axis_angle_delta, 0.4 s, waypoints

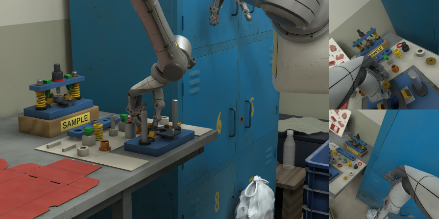R 288 -455 312, -11 12 -99, 94 -31 -14, 104, tips 9 -10 133, 25 112 135, 7 113 135, -11 113 131. L 476 -115 54, -1 -2 -100, -95 33 0, 33, tips 14 -26 134, 25 -75 135, 7 -75 135, -11 -44 71. Camera 89 1317 466, 22 -94 -25, -97 -23 -1

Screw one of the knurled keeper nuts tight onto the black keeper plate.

right position: 0.0 -0.1 0.0; rotation: 0.79 -0.58 -0.20 0.1
left position: -0.3 0.3 -0.1; rotation: 0.04 -0.01 1.00 31.2; gripper: 3.3; thumb: 0.0 -0.1 0.0; index: 0.0 0.0 0.0; ring: 0.0 0.0 -0.1
